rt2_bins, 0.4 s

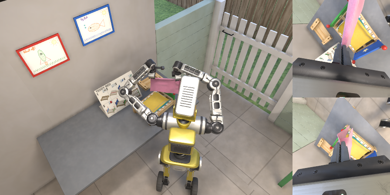R 433 86 431, 34 0 -94, -92 -21 -33, 2. L 434 285 429, 34 -1 -94, -94 1 -34, 2. Base. Camera -798 -3 1606, 64 19 -75, 21 -98 -7

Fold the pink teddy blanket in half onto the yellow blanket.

0 128 128 128 128 128 129 248 128 128 128 128 128 128 248 138 129 180
